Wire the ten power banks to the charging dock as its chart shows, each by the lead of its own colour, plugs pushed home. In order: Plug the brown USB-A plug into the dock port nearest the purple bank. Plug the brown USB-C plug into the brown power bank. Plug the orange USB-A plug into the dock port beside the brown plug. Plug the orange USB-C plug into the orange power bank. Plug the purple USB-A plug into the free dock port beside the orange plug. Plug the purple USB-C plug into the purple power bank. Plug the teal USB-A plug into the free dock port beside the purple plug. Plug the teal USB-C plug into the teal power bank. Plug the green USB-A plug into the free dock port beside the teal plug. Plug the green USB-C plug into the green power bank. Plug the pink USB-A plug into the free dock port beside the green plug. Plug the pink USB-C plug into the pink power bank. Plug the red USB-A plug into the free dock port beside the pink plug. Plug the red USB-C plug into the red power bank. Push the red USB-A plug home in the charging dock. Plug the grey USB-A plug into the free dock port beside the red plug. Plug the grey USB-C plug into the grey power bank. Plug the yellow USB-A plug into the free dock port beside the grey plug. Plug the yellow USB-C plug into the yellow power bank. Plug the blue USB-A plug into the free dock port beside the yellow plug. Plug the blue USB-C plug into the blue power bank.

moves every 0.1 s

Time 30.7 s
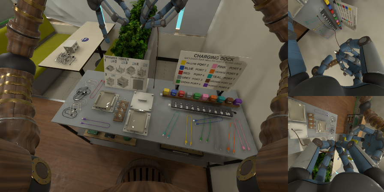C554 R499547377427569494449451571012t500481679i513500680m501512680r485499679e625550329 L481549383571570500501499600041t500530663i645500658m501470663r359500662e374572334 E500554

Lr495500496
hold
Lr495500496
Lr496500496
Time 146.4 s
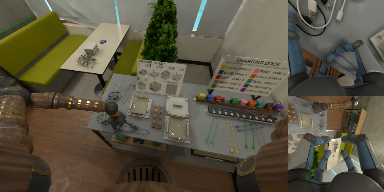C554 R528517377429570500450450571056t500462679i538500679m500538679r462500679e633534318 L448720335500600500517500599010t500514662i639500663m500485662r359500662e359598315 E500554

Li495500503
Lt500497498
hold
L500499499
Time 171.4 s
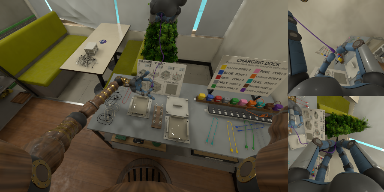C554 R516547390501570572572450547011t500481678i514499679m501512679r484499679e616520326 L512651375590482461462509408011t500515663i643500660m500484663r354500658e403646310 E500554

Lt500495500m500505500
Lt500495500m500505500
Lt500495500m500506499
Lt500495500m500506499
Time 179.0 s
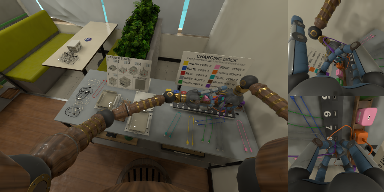C554 R652695364501600501585499553011t500481679i513499679m501512679r484499679e659604261 L607650348599500490490500400000t500507661i628500672m500491661r384500677e440647316 E500554

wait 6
R499499499
hold
hold
hold
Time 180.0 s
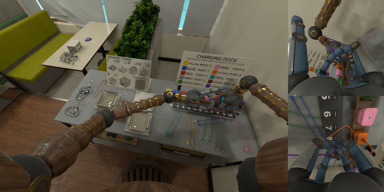C554 R652695365501600502585498553011t500481679i514499679m501512679r484499679e658604261 L607650348599500490490500401000t500507661i628500672m500491661r384500677e440647316 E500554

R501506502498499501500t500507496i491498495m499495497r511499494
R502514505497498502500t500508496i489498494m499493497r513499493
R501516504497498501500
R500513501499499500500t500506497i490501495m499488494r512501494
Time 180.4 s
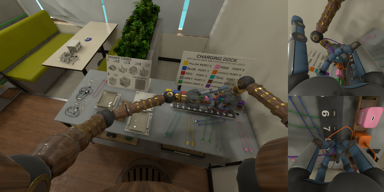C554 R653700366499600498584502555010t500482678i513499679m501511679r484499679e657606265 L607650348600500490490500400000t500507661i628500672m500491661r384500677e440647316 E500554

R499507498i489501494
R499502497 L498498498
R499500499t500507497
R499499499
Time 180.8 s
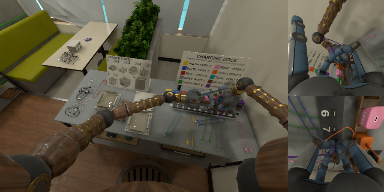C554 R653703366499600498584502555009t500482679i513500679m502511679r484499679e656607265 L607650348599500490490500401000t500507661i628500672m500491661r384500677e440647316 E500554

R499499497
R498499494
R498499492
R498498492e501498498
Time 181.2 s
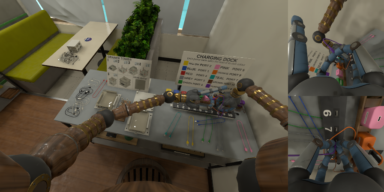C554 R653703364499600498584502555009t500482679i513500679m502511679r484500679e656608263 L607650348599500490490500401000t500507661i628500672m500491661r384500677e440647316 E500554

R498498495
hold
R498499501
R498499505499500501500
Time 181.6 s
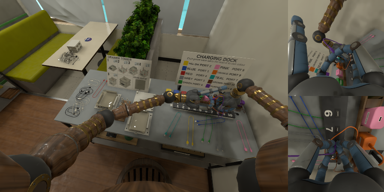C554 R652703364499600498584502555009t500482679i513500679m502511679r484499679e657607263 L607650348599500490490500401000t500507661i628500672m500491661r384500677e440648316 E500554

R501500506495500507500
R503500505492499512500
R502500503495499509500
R499501500498500503500
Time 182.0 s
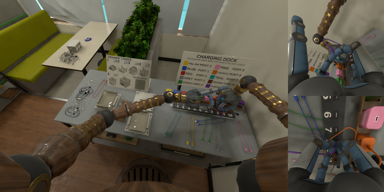C554 R653703366486599490582517555009t500482679i513500679m501511679r484499679e654607271 L607651348600500490490500400000t500507661i628500672m500491661r384500677e440647315 E500554

R500501499t500507496i488500494m499487493r513501493
R501501500t500508496i486500493m499486492r514501493
R501501500501500498500t500509495i485500492m498484491r516501492
R501501499502500497500t500510495i484500491m499484490r517501491
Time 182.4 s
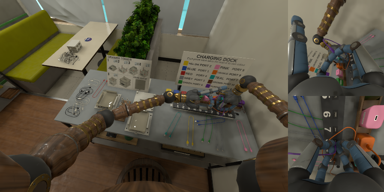C554 R654703366488599490582516555009t500483678i513500679m501511679r485499679e654608272 L607650348599500490490500400000t500507661i628500672m500491661r384500677e440648316 E500554

R499501497504500495500
R498502496506501494500 Lt500489490m500515489
R496502495505501494500e503501487
R495503495504500494500e503499490
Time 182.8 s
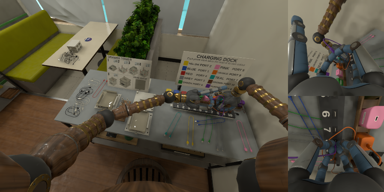C554 R653703366495600497584506555008t500483678i513500679m502510679r485499679e656608267 L607650349599500490490500401000t500507661i628500672m500491662r384500677e440648316 E500554

R495504496504500495500
R496505496504500497500
R497505496502500498500
hold
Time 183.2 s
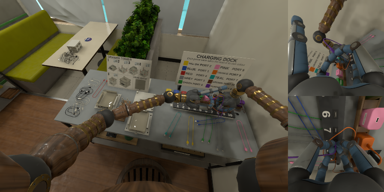C554 R652703365500600501584500555008t500483678i513500679m502511679r485500679e657607263 L607650349599500490490500401000t500507661i628500672m500491662r384500677e440647316 E500554

hold
R498502499499500500500
R499499499
R499493500498500500500
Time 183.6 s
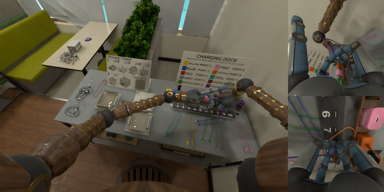C554 R652703365500600500584501555008t500483678i513500679m502511679r485500679e657607264 L607650349599500490490500401000t500507661i628500672m500491662r384500677e440647316 E500554

R498486499
R498483499t500507497i489500494m498488494r512500494
R499485498500500500500
R499491499t500507496m498488493
